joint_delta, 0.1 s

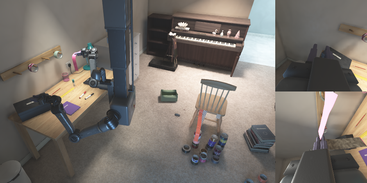R joints 88 -1 38 88 24 -100 20, 642 -458 1199, 97 20 -15, -12 -14 -98, 4. L joints 60 16 -6 102 -34 -71 46, 701 247 1116, 100 1 -7, 1 -100 0, 28. Torso joints 200. Base. Camera -383 1282 2077, 15 -79 -59, -98 -19 0

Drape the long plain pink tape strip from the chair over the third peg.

R499500499502500498500496 L499499502501498498500500 B543507504
